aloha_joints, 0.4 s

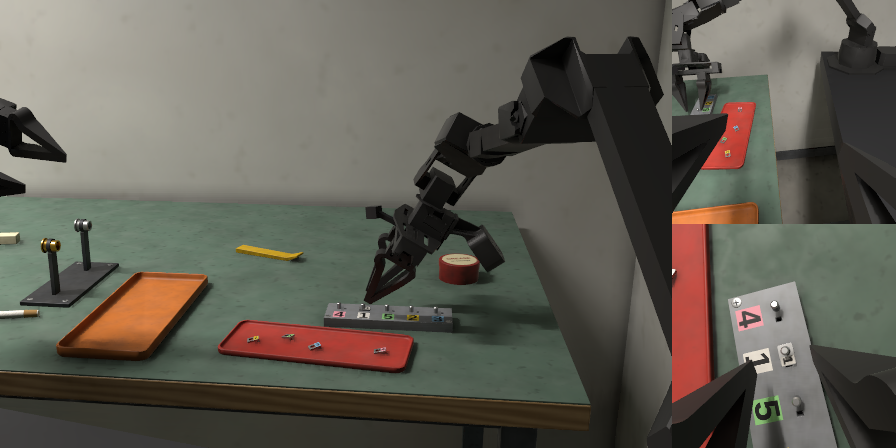R joints 26 47 59 30 69 95, 532 -131 38, -10 48 -87, 98 20 0, 33. L joints 30 -16 137 91 51 49, 279 160 225, 8 -94 -32, -96 1 -27, 66. Camera -342 -360 384, 92 29 -27, 31 -95 0
[0.530, -0.273, 2.384, 1.580, 0.882, 0.848, 1.00, 0.459, 0.820, 1.037, 0.529, 1.196, 1.651, 0.50]

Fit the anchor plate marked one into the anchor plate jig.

[0.531, -0.273, 2.384, 1.580, 0.882, 0.848, 1.00, 0.430, 0.730, 0.985, 0.510, 1.316, 1.693, 0.60]
